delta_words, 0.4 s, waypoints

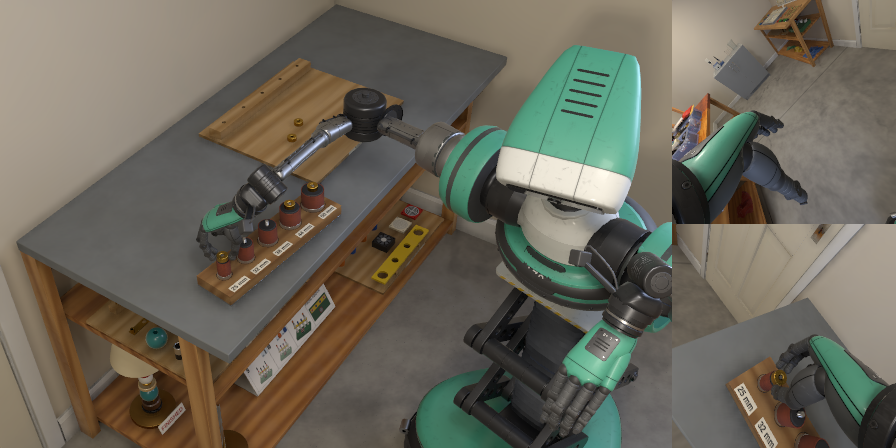R -232 1241 1284, 0 100 1, -98 0 18, 25, tips 15 27 125, 24 67 126, 6 67 125, -10 41 60, -21 39 54. L 359 1029 764, 0 100 0, 72 0 69, 96, tips 15 12 123, 21 -106 124, 4 -106 125, -13 -107 122, -28 -104 102. Base. Camera 1337, 0 67 74, 100 -1 0

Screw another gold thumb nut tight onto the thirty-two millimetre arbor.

R right 11 up 24 away 47 tipaway 0 open 12t500493499i500506499m500505500r500500504l500500503 L right 0 B500500500
